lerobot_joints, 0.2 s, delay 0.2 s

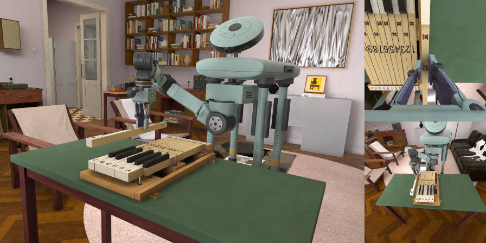R joints 83 113 -64 112 -58 104 28, 585 -130 1021, -1 -1 -100, 17 -99 1, 14. Torso joints 590. Base. Camera 1246 670 1229, -73 -66 -18, -67 74 4
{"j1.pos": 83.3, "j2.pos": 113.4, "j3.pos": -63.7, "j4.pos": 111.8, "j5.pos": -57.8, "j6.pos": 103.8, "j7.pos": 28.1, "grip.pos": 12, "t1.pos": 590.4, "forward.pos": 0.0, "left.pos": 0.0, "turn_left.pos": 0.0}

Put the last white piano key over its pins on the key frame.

{"j1.pos": 68.9, "j2.pos": 116.0, "j3.pos": -63.0, "j4.pos": 114.8, "j5.pos": -53.3, "j6.pos": 101.6, "j7.pos": 46.1, "grip.pos": 0, "t1.pos": 590.2, "forward.pos": 0.0, "left.pos": 0.0, "turn_left.pos": 0.0}
